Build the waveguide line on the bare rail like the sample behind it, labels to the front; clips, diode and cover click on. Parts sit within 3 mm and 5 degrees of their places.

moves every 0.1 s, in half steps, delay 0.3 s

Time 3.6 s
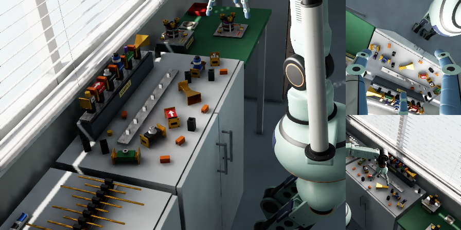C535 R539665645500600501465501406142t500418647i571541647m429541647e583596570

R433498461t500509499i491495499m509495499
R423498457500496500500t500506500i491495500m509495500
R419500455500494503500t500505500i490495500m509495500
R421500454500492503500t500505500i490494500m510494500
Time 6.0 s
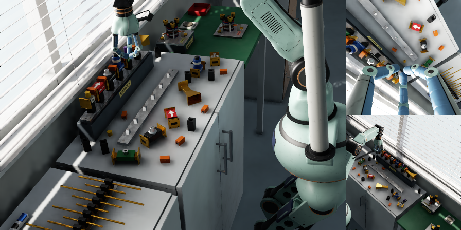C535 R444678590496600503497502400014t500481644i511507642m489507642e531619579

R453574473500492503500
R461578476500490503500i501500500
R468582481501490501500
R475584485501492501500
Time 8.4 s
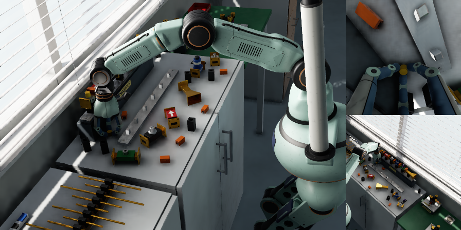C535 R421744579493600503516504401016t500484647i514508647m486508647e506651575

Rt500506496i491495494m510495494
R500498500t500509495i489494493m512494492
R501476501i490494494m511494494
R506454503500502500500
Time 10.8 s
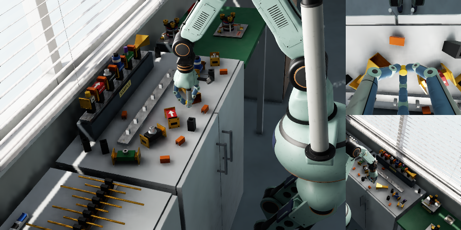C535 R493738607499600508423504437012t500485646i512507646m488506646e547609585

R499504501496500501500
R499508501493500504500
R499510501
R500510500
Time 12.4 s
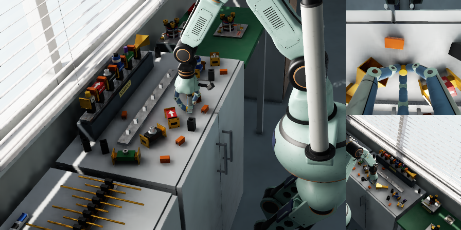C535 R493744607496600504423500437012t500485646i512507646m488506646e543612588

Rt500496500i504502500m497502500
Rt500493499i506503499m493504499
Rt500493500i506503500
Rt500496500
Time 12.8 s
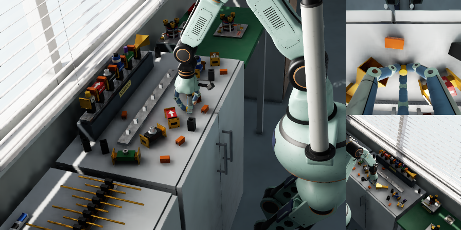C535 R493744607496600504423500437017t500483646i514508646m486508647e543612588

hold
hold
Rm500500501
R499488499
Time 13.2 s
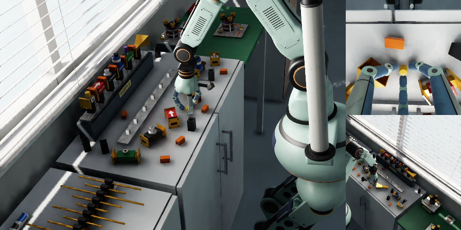C535 R493744607496600504423500437029t500477646i519511646m480511646e543612588

R499464499i501501501
R490440498500496500500
R473426498500486500500
R446430496500476500500
R421448492500468500500
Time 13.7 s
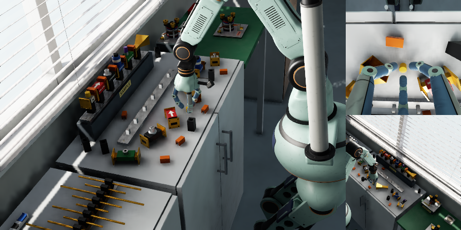C535 R493739607496600504423500436030t500477646i520512647m480511647e547609586

R403468490500462500500
R396482489500460500500
R393492489499462501500
R393500489500462503500
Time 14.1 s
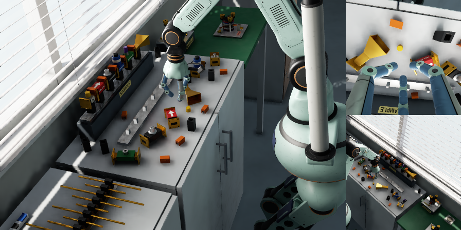C535 R479725605495600504437500422031t500477646i521512647m480511647e545610584

R393508489500460503500
R394514490500460503500
R401526492501462504500
R411542490501466504500
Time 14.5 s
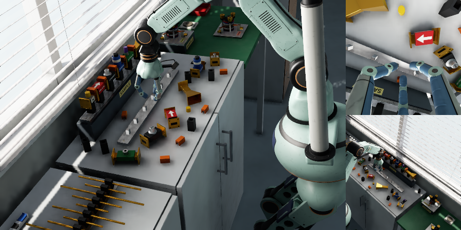C535 R455724602495600502463500407031t500477646i521512647m480511647e530621585

R435552493500476503500
R465554498500486503500
R487540498500494503500
R497518500
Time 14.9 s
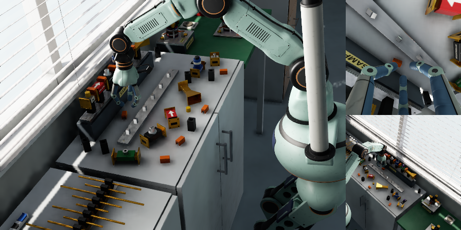C535 R435731600494600501490500401031t500477646i521512647m480511647e516637586

hold
hold
hold
Rt500474501i488493500m512493500
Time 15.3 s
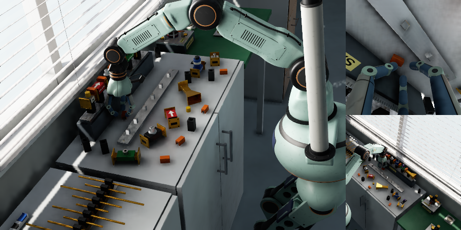C535 R432737600493600500494500400031t500477646i521512647m480511647e514640586

Rt500472501
Rt500476500i488493499m512494499
Ri493496499
hold
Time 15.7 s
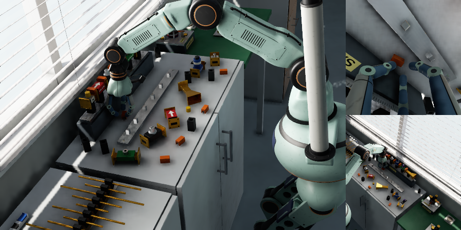C535 R432737600492600500494500400032t500459648i514508648m487507648e514640586

hold
hold
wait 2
R501512499t500505500i496498500m504498500
R503524497500498500500
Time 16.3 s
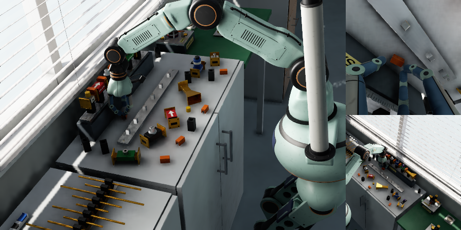C535 R432737600492600500494500400029t500449647i508504647m492504647e514640586

R501526499m504498500
R500520500t500505500i497498499
R500512500t500505500
Rt500505500
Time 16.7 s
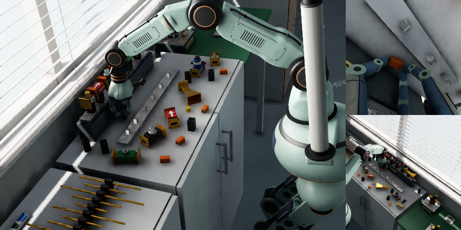C535 R432741600492600500495500400025t500454647i507503648m493503648e513641586

Rt500501500i495498498m504499498
Rt500504499i490495495m509496495
Rt500509498i485492491m514493491
Rt500512497i483491488m517491489
hold
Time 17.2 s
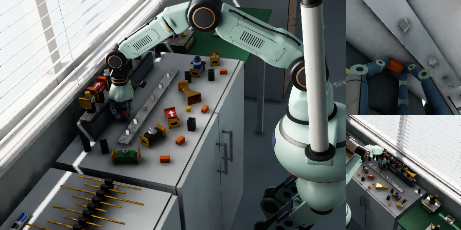C535 R432743600492600500495500400022t500457647i507503648m494503648e513642586

Ri483492489
Rt500511498
R500496500
R501478501
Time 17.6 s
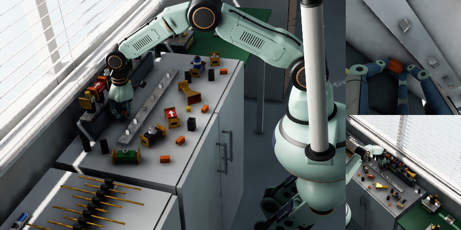C535 R432743600492600500495500400019t500458646i505502647m494502647e513642586

R506460503500502500500
R522454515500510500500
R545458527499522499500
R565466540499542499500
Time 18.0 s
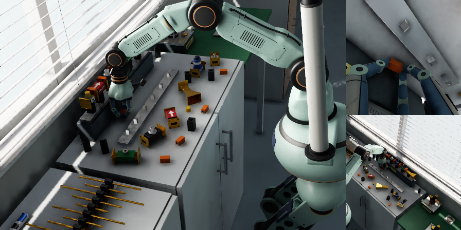C535 R432738600492600500494500400019t500458646i505502647m494502647e515639586

R579478549499558496500
R585486552499566496500
R585490552499570496500
R588492552499572496500
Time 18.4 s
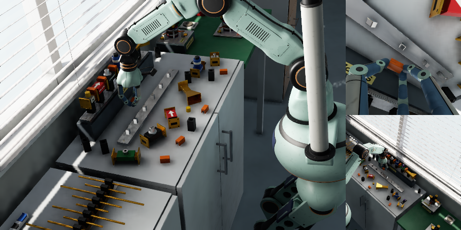C535 R446731608493600502465499406019t500458646i505502647m494502647e524628589

R586496550500570497500
R585498552502570496500
R585500552502570496500
R586502550501570499500
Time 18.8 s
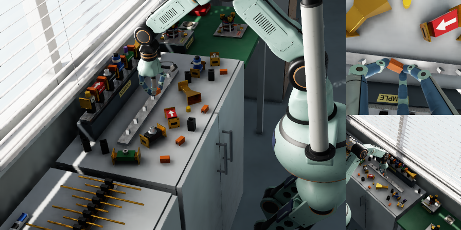C535 R465729620496600503422499438019t500458646i505502647m494502647e534619592

R585502552503570500500
R586504553503570497500
R586508550503568497500
R581514547504558499500
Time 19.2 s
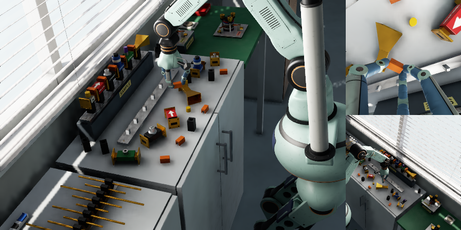C535 R484730631499600505401500487019t500458646i505502647m494502647e544613595

R572520544504546499500
R551528531501528499500
R528530518501510499500
R511520506501502499500
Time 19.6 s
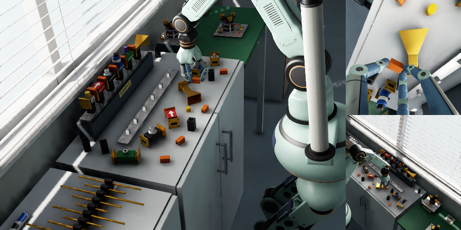C535 R502733642502600507405500531019t500458646i505502647m494502647e549611598

hold
R500500500
hold
hold
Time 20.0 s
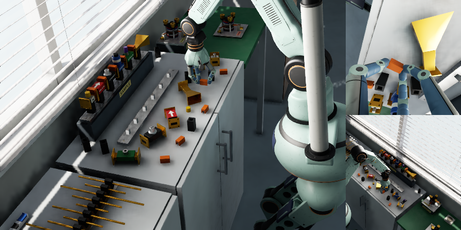C535 R506737644503600507407500536019t500458646i505502647m494502647e549612600

R497504500499500501500
R496510501497498503500
R496512501496498501500
R497512500
R500512500499500501500
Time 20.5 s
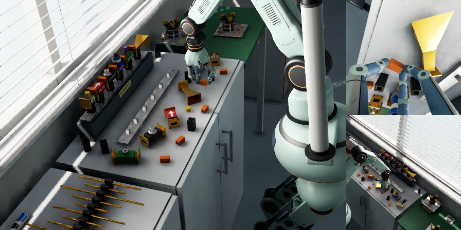C535 R506738645502600506406500535019t500458646i505502647m494502647e548613601

R500514500
R500516500
R500516500
hold
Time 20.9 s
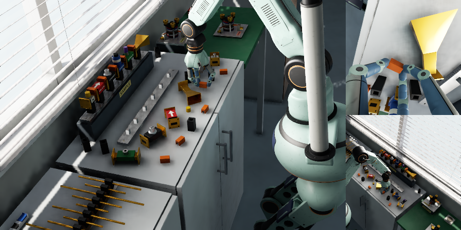C535 R505741645502600505406500535019t500458646i505502647m494502647e547614603

R500502500
hold
hold
Rt500490500i502503500m498503500
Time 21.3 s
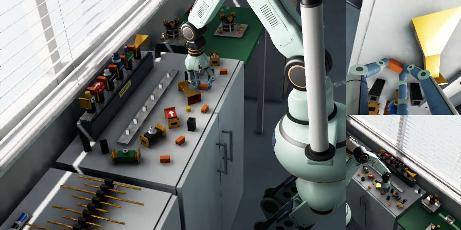C535 R505743645501600505406500535019t500458646i505502647m494502647e546615604

Rt500488500
Rt500488501i502503500
Rt500493500i500501499
Rt500501500m501500499
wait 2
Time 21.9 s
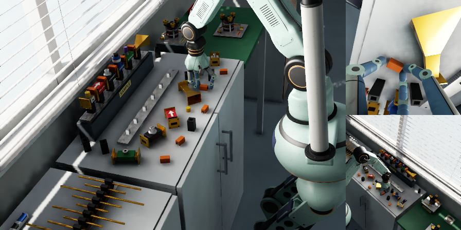C535 R505743645501600505406500535031t500447647i508504647m492504647e546615604

Rt500502500
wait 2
R500490500t500519500i520512500m480512500
R500478500
R500466500
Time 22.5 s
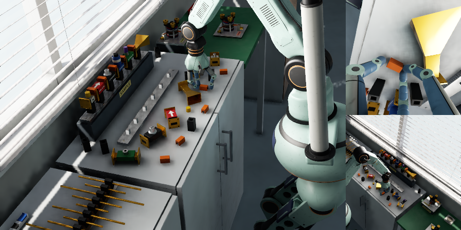C535 R505743645501600505406500535029t500449647i507504647m493504646e546615604

R503462503500498500500m491505500
R505464509499494499500
R512470516497490500500
R521478525497488500500
